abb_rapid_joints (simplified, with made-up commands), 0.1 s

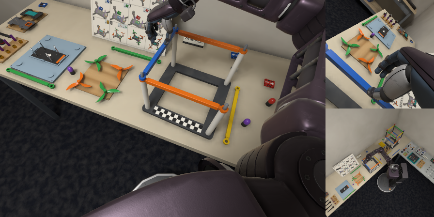R joints 91 61 -82 105 95 -62 -4, 507 -183 1001, 0 0 -100, 68 73 0, 28, tips 13 19 105, 17 60 106, 4 59 106, -10 59 102, -23 61 91. Torso joints 621. Base. Head -23 60. Camera 112 -28 1325, 45 -19 -87, -39 -92 0
MoveAbsJ [91.0,61.1,-81.9,104.8,95.0,-61.6,-3.7], v10, fine, tool0;
g_MoveTo 28.0;
Set_thumb [12.9,19.0,104.6];
Set_index [17.4,59.7,105.8];
Set_middle [3.5,59.5,105.5];
Set_ring [-10.5,59.4,102.1];
Set_little [-23.3,60.9,91.5];
Set_torso [621.4];
Set_base [0.0,0.0,0.0];
Set_head [-22.8,60.5];

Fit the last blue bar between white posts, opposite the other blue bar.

MoveAbsJ [91.8,60.9,-81.4,104.4,95.7,-62.7,-3.7], v80, fine, tool0;
g_MoveTo 28.1;
Set_thumb [12.9,19.1,104.6];
Set_index [17.3,59.7,105.8];
Set_middle [3.6,59.8,105.5];
Set_ring [-10.4,59.5,102.1];
Set_little [-23.5,61.1,91.4];
Set_base [0.0,-0.1,0.0];
